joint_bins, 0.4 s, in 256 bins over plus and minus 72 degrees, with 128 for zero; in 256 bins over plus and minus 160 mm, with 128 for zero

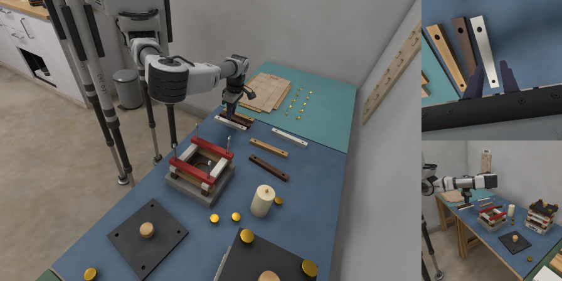R joints 24 96 -100 133 -92 78 90, 502 235 70, 0 0 -100, 32 -95 0, 29. Torso joints 653. Base. Camera 985 -347 613, -52 51 -69, 66 75 6

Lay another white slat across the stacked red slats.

125 126 125 127 125 127 130 67 128 128 128 128
